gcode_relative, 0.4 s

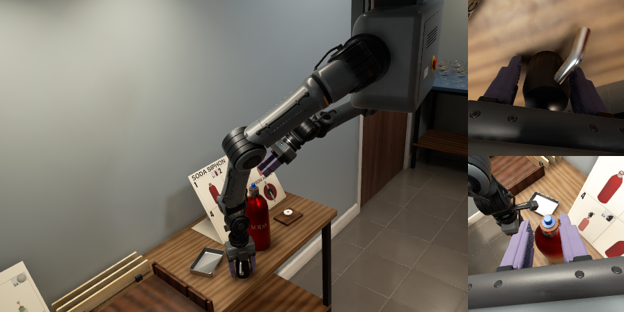R 392 140 1099, 53 63 -57, 76 -65 0, 36. L 387 341 799, 0 1 -100, -65 -76 -1, 63. Base. Camera -288 1211 1768, 54 -72 -43, -82 -56 -11

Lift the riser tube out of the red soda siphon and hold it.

T1 G91 G1 X8.6 Y9.5 Z-8.7
T2 G91 G1 X-0.3 Y-0.3 Z23.3
